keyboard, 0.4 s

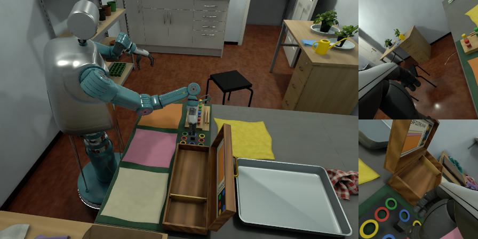R 78 849 886, 0 100 0, -16 0 -99, 27, tips 15 26 124, 21 68 125, 4 68 125. L -218 699 1335, 8 100 4, -91 9 -41, 70, tips 15 -4 125, 21 -89 126, 4 -89 125. Base. Camera 927, 0 66 75, 100 0 0

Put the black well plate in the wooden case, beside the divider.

R> d2 f23 x1
